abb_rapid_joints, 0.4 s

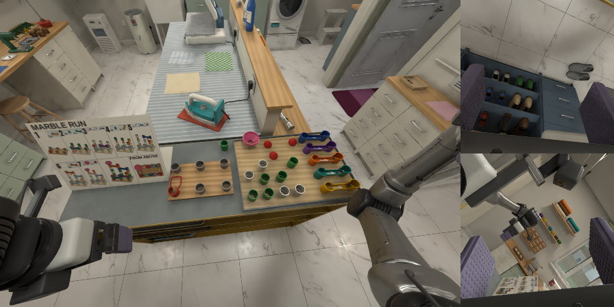R joints 29 39 43 117 -16 86 100, 234 -415 505, -28 91 31, 39 -18 90, 94. L joints 107 55 -79 142 116 -97 89, 300 205 339, 0 0 -100, 0 -100 0, 94. Torso joints 403. Base. Head -18 57. Camera 226 -21 658, 51 -17 -84, -31 -95 0
T_ROB_R: MoveAbsJ [29.3,38.8,42.8,116.9,-15.8,86.4,100.4], vmax, fine, tool0;
T_ROB_R: g_MoveTo 94.0;
T_ROB_L: MoveAbsJ [107.2,55.5,-79.0,141.7,116.0,-97.4,88.8], vmax, fine, tool0;
T_ROB_L: g_MoveTo 94.0;
Set_torso [402.6];
Set_base [0.0,0.0,0.0];
Set_head [-17.9,57.5];

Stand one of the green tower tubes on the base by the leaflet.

T_ROB_R: MoveAbsJ [11.7,46.4,32.8,118.1,-23.7,84.1,101.8], vmax, fine, tool0;
T_ROB_L: MoveAbsJ [107.2,55.4,-79.0,141.6,116.0,-97.4,88.9], vmax, fine, tool0;
Set_base [0.0,0.2,0.0];
